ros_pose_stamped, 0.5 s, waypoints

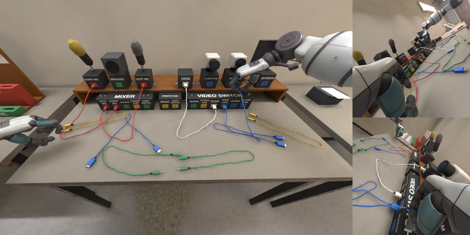R 805 -333 129, 7 5 -100, 16 99 7, 0, tips 24 46 133, 28 67 136, 9 55 86. L 551 511 66, 31 -39 -87, -54 68 -50, 9, tips 24 -37 133, 26 -79 136, 8 -54 93. Base. Head 0 45. Camera 248 0 479, 71 0 -71, 0 -100 0
right_pose: {position: {x: 0.8046, y: -0.3325, z: 0.1291}, orientation: {x: 0.080, y: 0.996, z: 0.030, w: 0.034}}
right_gripper: {position: 0.0000}
right_thumb: {thumb_x: 0.0242, thumb_y: 0.0463, thumb_z: 0.1335}
right_index: {index_x: 0.0281, index_y: 0.0666, index_z: 0.1355}
right_middle: {middle_x: 0.0085, middle_y: 0.0547, middle_z: 0.0864}
left_pose: {position: {x: 0.5506, y: 0.5106, z: 0.0665}, orientation: {x: -0.318, y: 0.912, z: -0.245, w: 0.087}}
left_gripper: {position: 0.0089}
left_thumb: {thumb_x: 0.0238, thumb_y: -0.0373, thumb_z: 0.1335}
left_index: {index_x: 0.0261, index_y: -0.0793, index_z: 0.1356}
left_middle: {middle_x: 0.0083, middle_y: -0.0539, middle_z: 0.0930}
base: {forward: 0.0000, left: 0.0000, turn_left: 0.000}
head: {pan: 0.000, tilt: 0.785}

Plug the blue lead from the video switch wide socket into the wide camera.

right_pose: {position: {x: 0.8149, y: -0.3331, z: 0.1289}, orientation: {x: 0.080, y: 0.996, z: 0.029, w: 0.036}}
right_thumb: {thumb_x: 0.0249, thumb_y: 0.0500, thumb_z: 0.1319}
right_index: {index_x: 0.0285, index_y: 0.0633, index_z: 0.1344}
right_middle: {middle_x: 0.0085, middle_y: 0.0547, middle_z: 0.0863}
left_pose: {position: {x: 0.5501, y: 0.5104, z: 0.0669}, orientation: {x: -0.318, y: 0.912, z: -0.245, w: 0.088}}
left_thumb: {thumb_x: 0.0238, thumb_y: -0.0369, thumb_z: 0.1337}
left_index: {index_x: 0.0256, index_y: -0.0793, index_z: 0.1356}
left_middle: {middle_x: 0.0080, middle_y: -0.0540, middle_z: 0.0922}
base: {forward: -0.0002, left: 0.0000, turn_left: 0.000}
